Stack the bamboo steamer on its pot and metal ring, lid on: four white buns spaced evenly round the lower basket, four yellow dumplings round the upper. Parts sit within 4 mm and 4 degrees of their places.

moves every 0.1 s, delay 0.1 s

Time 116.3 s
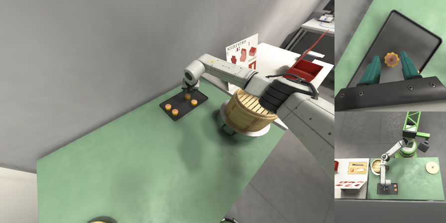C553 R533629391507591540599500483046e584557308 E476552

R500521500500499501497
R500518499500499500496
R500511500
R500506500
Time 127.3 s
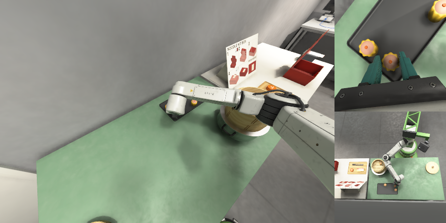C553 R510638357505585553600500491041e584567303 E476552

hold
R500499500500500500497
hold
hold
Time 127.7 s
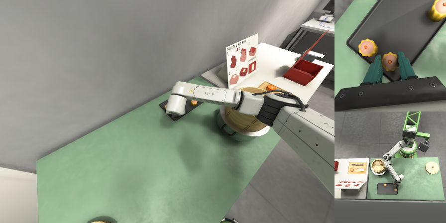C553 R510638357505585552600500491036e584567303 E476552

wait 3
R500500500500500500497
R500500500500500500496
R500500500500500500509
R500499500
R500498500
hold
R500498500
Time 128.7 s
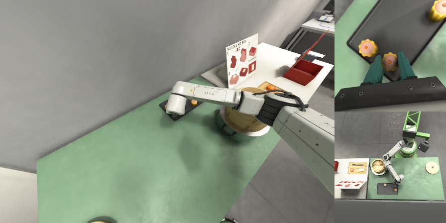C553 R510638357505585552600500491036e584567303 E476552

hold
hold
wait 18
R501492499
R502482499
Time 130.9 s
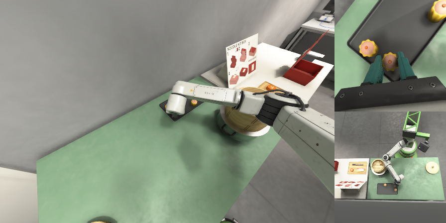C553 R510637357505585552600500491035e584567303 E476552

R508471500
R515463499500501500500
R524459498500502500500
R530459498500503500500
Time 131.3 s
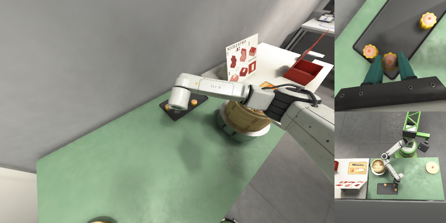C553 R513626357505585553600500490035e589561304 E476552

R535461498500503500500
R537464498500504500500
R539466498500504500500
R541467498500503499500
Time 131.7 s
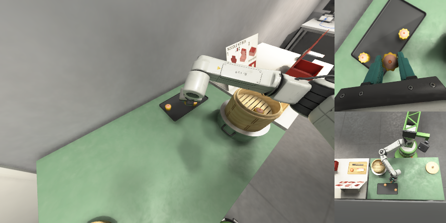C553 R528609356507585553599501486035e603552300 E476552

R542468497500503499500
R543470497499504500500
R544471498499504500500
R545473497500503500500
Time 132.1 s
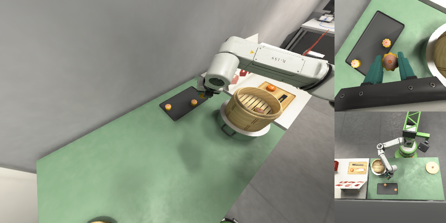C553 R546595355510585552598500481035e616544292 E476552

R545475497500503500500
R547476497500504500500
R548479497500504500500
R549482497500503500500
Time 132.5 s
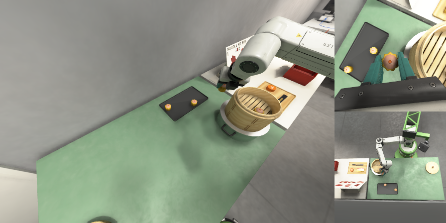C553 R566584353513585551597500476035e629537279 E476552

R550486498500503500500
R551490497500504500500
R550499497
R546508497500502500500
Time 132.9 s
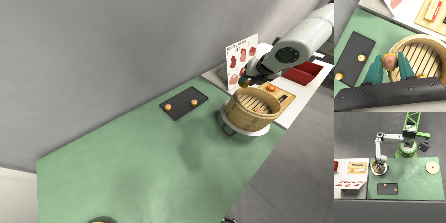C553 R588577352515585551596500471035e638534265 E476552

R534514498
R521515499
R510510499
hold
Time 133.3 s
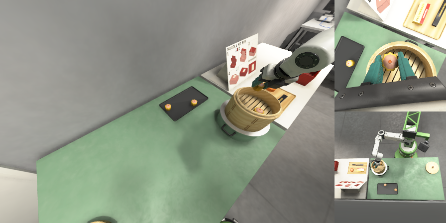C553 R603582352516585550595500469035e641538255 E476552

hold
hold
R499505500
R499512500
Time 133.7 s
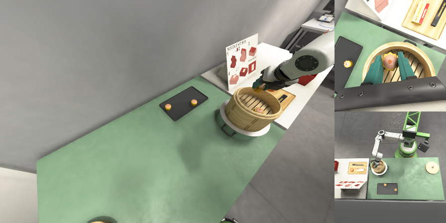C553 R604584351516585550595500469035e642538254 E476552

R499520500
R500525500
R500524500
R500519500
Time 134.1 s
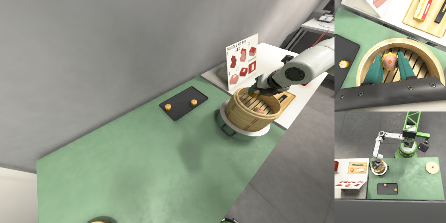C553 R603593351516585550595500469035e641543254 E476552

R500514500
R500510500500500500510
R500505499
hold
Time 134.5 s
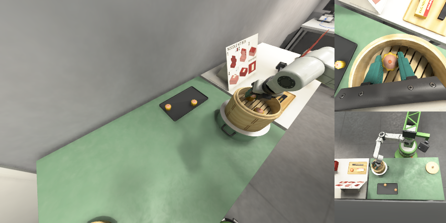C553 R603599352516585550595500469035e640547253 E476552

hold
R500500500
hold
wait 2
R500491500
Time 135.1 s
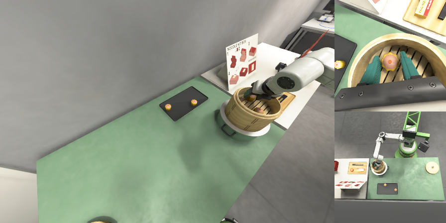C553 R603599351516585550595500469045e640547253 E476552

R500480500
R499467500
R495459501
R482461503500501500500
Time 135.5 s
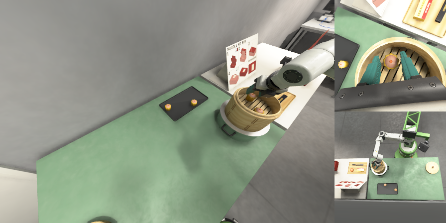C553 R603591351516585550595500469045e641543254 E476552

R467469505
R456484506499502500500
R451498507
R449509508499502500500
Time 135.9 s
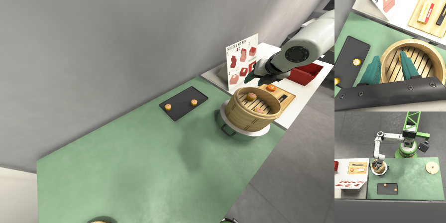C553 R591578353517585550595500467045e638534264 E476552

R450514508499502500500
R451518508500502500500
R452520507500502500500
R453522507499502501500
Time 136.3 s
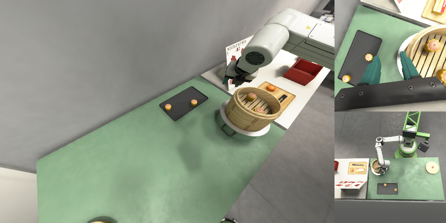C553 R569583357518586548594500465045e627536282 E476552

R453523507499502501500
R454524507500502500500
R454525507500502500500
R455526506499502500500
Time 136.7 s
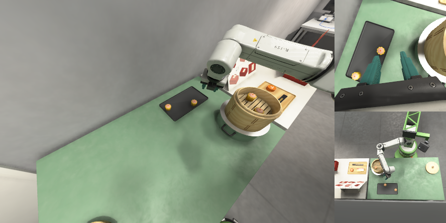C553 R551592359519586547593500462045e611542296 E476552

R455526507499502500500
R455527507500502501500
R456528506500502501500
R457529506500502501500
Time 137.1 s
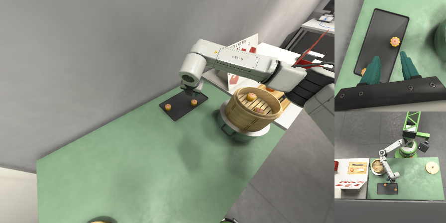C553 R528605363521587545591500458045e593549306 E476552

R457529506500502500500
R458529506500502500500
R460528506
R469524505500500501500
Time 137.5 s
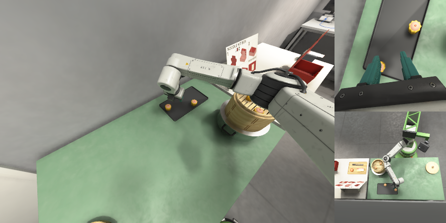C553 R510619366522587544589500455045e574556311 E476552

R479518503
R489508502
hold
hold
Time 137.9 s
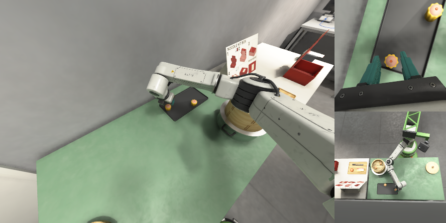C553 R500627367522587543589500455045e563559312 E476552

R501500500
R500501500
R500508500500498500500
R500515500500497500500
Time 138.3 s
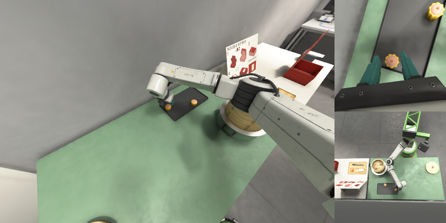C553 R499627367521587544590500456045e563559312 E476552

R501520500500498500500
R500521500500499500497
R500518500500499500496
R500512500
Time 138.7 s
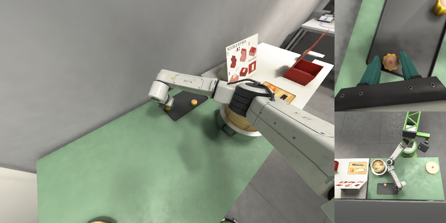C553 R500636367520587544591500458045e562563310 E476552

R500505500
hold
R501500500500500500497
hold
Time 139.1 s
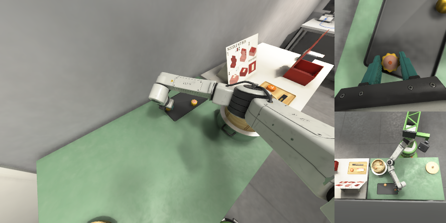C553 R500638367520587544591500458038e562565310 E476552

R500499500500500500497
hold
hold
hold
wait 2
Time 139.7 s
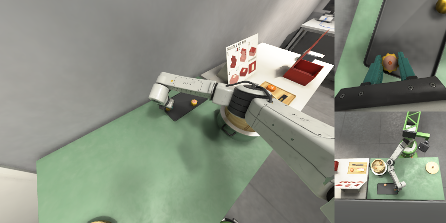C553 R500638367520587544591500458035e562565310 E476552

R500500500500500500497
R500500500500500500496
R500499499500500500509
R500498499
hold
R500498500500500500497
R500498500500500500496
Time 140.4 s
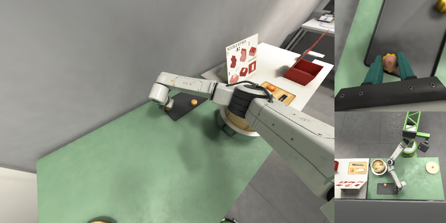C553 R500638367520587544591500458035e562564310 E476552

R500499500500500500509
hold
R500500500500500500497
hold
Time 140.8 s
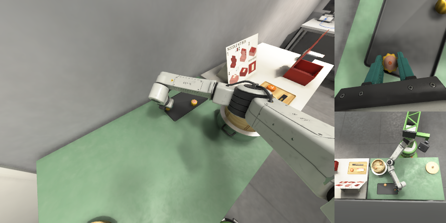C553 R500638367520587544591500458034e562564310 E476552

hold
R500499500500500500509
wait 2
R501500500500500500497
R501500500500500500496
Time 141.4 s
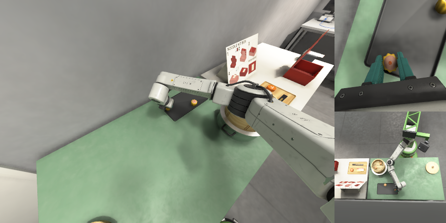C553 R500638367520587544591500458032e562564310 E476552

R500499499500500500509
hold
R500499500
hold
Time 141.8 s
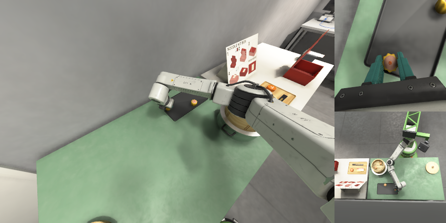C553 R500638367520587544591500458032e562564310 E476552

R500500500500500500497
R500500500500500500509
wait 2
R500491500
R501482499500501500500
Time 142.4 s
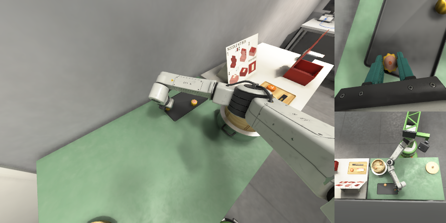C553 R500638367520587544591500458032e562564310 E476552

R506470498500502500500
R512461497500503500500
R521457495500505500500
R528458492500508500500
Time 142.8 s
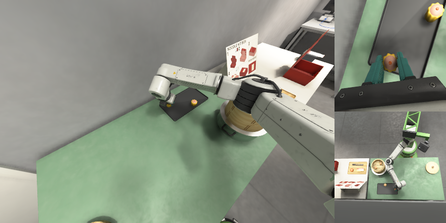C553 R502626367521587544590500456032e566559312 E476552

R534460491500511500500
R538463490499512500500
R540465490499512499500e529475498
R542468489500512499500e530470497
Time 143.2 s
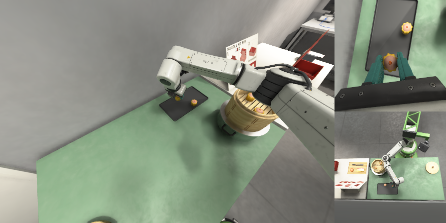C553 R516608363526588540583501444032e579551311 E476552

R544470488500512500500e532467494
R545472488499512500500e534464491
R546474488499512500500e531461489
R547476487499512500500
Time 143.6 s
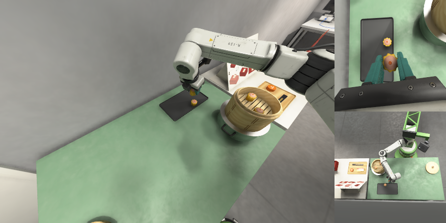C553 R535595358533587535572501430032e593537309 E476552

R548477487499512500500
R548479487499512500500e528461481
R549481487500512499500e528458478
R550482487500512499500e529475475
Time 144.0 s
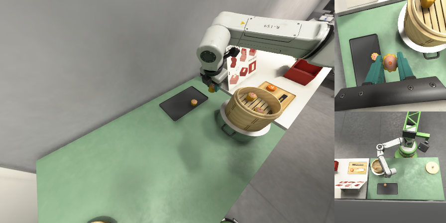C553 R555585353539588528559500419032e607523301 E476552

R550486486499512500500
R550486486500512500500
R550489486500512500500
R550491486500512500500
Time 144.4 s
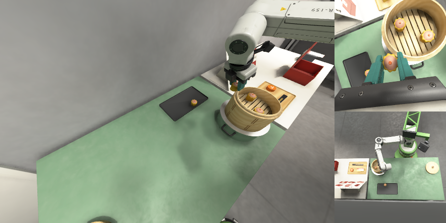C553 R577579347544588521543500410032e620515289 E476552

R551495486500511500500
R551500486500511500500
R549507487500509499500
R545513488500506499500
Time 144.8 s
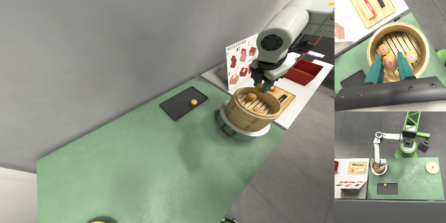C553 R597576342546588514529500404032e630514276 E476552

R534516491500504500500
R521515494
R510510497
hold
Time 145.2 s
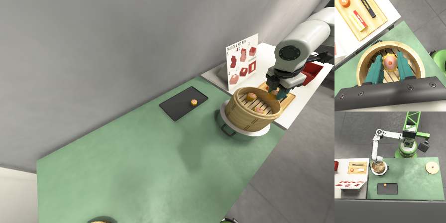C553 R614583337547588510520500402032e636517267 E476552

hold
hold
R499505501
R499511501
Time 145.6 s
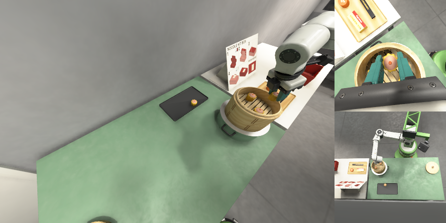C553 R615584337547587510521500402032e637517266 E476552

R499519501
R499524500
R500524500
R500519500
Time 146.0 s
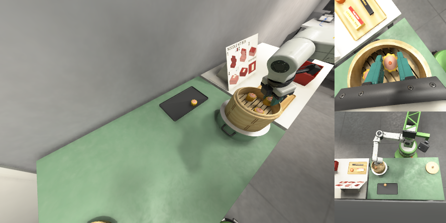C553 R615593337547588510520500402032e636522267 E476552

R499514500
R499510500500500500513
R500505499
hold
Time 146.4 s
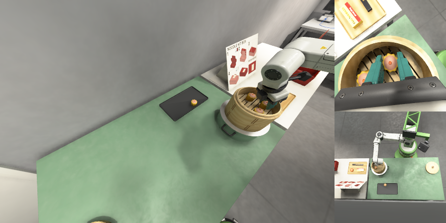C553 R615599337547587510520500402032e636526268 E476552

hold
hold
hold
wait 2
R500490500
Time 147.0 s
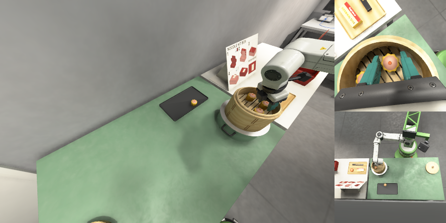C553 R615599337547587510520500402045e636526268 E476552

R500479501
R498466502500499500500
R494458503500497500500
R483461509499491501500
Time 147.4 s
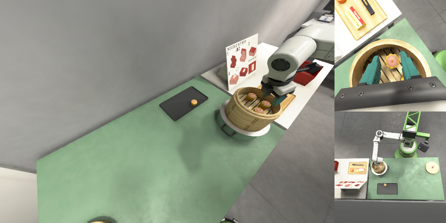C553 R614588338547587511522500402045e636521267 E476552

R472470517499486502500
R468482520499483502500
R470490518499482502500
R471497517499481503500
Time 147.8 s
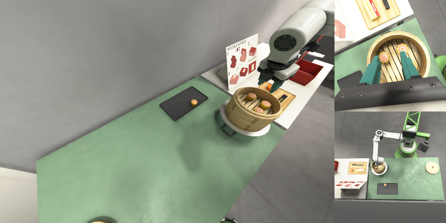C553 R603577344542589519542500409045e633514271 E476552

R470500517499481503500
R470503517499481502500
R470504517499481502500
R471507517498482502500
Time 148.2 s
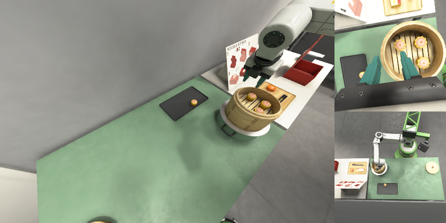C553 R589577352532591528566500425045e630515277 E476552

R471509516498482502500
R471511515498481502500
R472511515498481502500
R473513515498481502500
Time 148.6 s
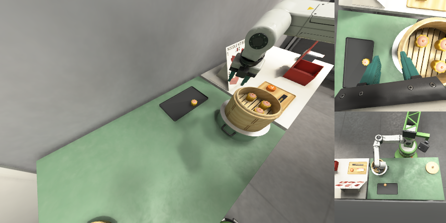C553 R577581359521592532584500446045e625518283 E476552

R473516514498481502500
R474517513498482501500
R474518513498482501500
R476520512498481501500
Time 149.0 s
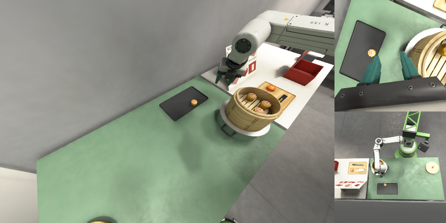C553 R565589365510594533596500472045e621524289 E476552

R478521511498481501500
R478522510498481500500
R479524510498482500500
R481525509497482500500
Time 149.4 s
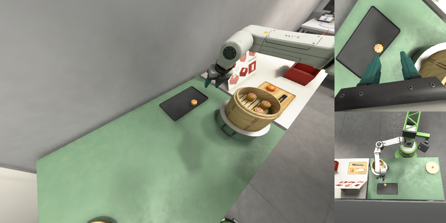C553 R555598370500595531600500500045e615531295 E476552

R482526508497481500500
R484527508498481500500
R485529507498482500500
R485533506498482499500
